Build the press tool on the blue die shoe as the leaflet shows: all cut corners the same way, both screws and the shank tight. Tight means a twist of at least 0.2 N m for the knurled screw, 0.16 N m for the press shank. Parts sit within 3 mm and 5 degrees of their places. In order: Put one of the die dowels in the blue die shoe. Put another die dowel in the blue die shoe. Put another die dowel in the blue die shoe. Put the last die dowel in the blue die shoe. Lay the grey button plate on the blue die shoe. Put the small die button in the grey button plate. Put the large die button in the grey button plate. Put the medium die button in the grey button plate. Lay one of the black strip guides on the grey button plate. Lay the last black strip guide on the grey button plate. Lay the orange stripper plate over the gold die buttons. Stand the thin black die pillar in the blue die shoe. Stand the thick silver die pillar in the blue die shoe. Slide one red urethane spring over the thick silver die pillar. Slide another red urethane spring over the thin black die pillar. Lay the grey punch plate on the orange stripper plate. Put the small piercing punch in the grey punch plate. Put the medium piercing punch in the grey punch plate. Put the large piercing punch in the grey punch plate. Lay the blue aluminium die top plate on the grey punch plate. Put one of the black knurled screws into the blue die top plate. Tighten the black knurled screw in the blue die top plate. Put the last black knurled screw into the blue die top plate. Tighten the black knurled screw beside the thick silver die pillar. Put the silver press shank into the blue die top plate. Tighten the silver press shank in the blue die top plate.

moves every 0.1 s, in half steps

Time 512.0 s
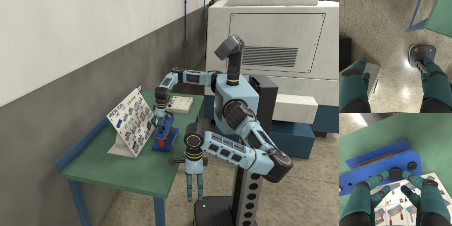C528 R481686555491599505446500416023t519481631i519520631m481519631r481481631e511631624 L518666415500600500498500600112t519566631i519434631m481434631r481566631e589641410

R502500503500506500500t500510496i500485494m500486494r500514494
R504500502500514500500t500519492i500472487m500474487r500526487
R508500507500552500500t500522490i500467483m500471484r500529484
R513498510500596500500t500520491i500470485m500482490r500518490
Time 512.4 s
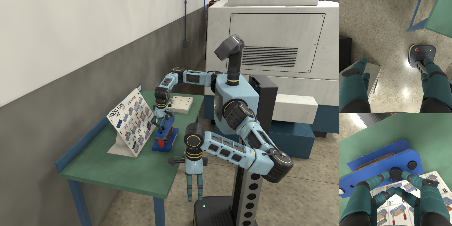C528 R481686555492599506442500419019t519483631i519518631m481506626r481494626e511631624 L518666415500600500498500600112t519566631i519434631m481434631r481566631e589641410

R520498513498630501500m500485492r500515492e498498497
R521498511500646500500t500519492i500472487m500486493r500514493e496500498
R523498507500650500500t500518493i500473488m500487494r500513494e498500497
R524498502500650500500t500517493i500474488m500488494r500512494e498504497
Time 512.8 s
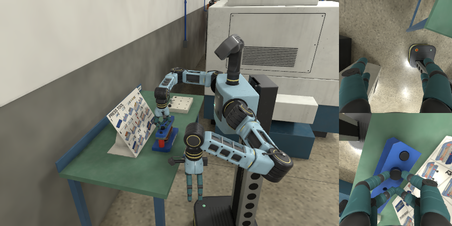C528 R484686557498600510403500477019t518483630i519518631m481505626r481495626e510631624 L518666415500600500498500600112t519566631i519434631m481434631r481566631e589641410

R523498497500650500500i500475489m500489495r500511495e499504498
R522498493500650500500t500515494i500476490m500490495r500510495
R519498488500650500500i500477491m500491496r500509496
R516498485500650500500t500514495i500478491m500492496r500508496
